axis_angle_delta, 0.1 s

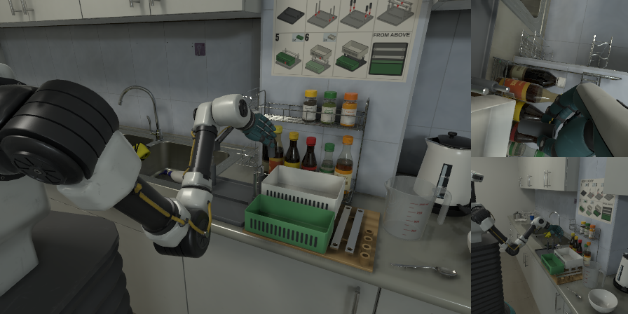R 587 -368 1069, 35 -70 -62, 89 46 -2, 14, tips 15 33 124, 21 63 125, 4 61 126, -12 56 122, -27 58 109. Base. Camera -266 -457 1376, 90 21 -38, 22 -98 -1

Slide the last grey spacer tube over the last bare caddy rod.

position: -0.9 4.2 -1.8; rotation: 0.84 -0.52 -0.17 3.0; gripper: 0.0; thumb: 0.0 1.0 -0.3; index: 0.0 -0.6 -0.2; middle: 0.0 -0.4 -0.1; little: 0.0 0.0 0.0
base: 0.0 0.0 0.0
